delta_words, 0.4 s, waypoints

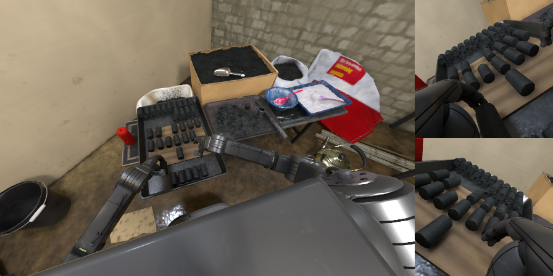R -45 610 332, -24 97 -9, -33 1 94, 75, tips 12 -5 105, 20 83 105, 5 83 105, -8 33 54, -18 33 49. L -209 614 241, 25 97 8, 29 0 -96, 58, tips 13 -3 105, 20 -74 105, 5 -74 105, -8 -34 50, -18 -33 45. Base. Camera 682, 0 84 55, 100 0 0

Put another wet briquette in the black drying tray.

R left 27 down 6 away 100 ccw 1 open 1t500500500m500500500r500500502l500500500 L right 13 down 29 near 53 tipaway 0 close 15t500491500i500504500m500505499r500500498l500499498 B500500500
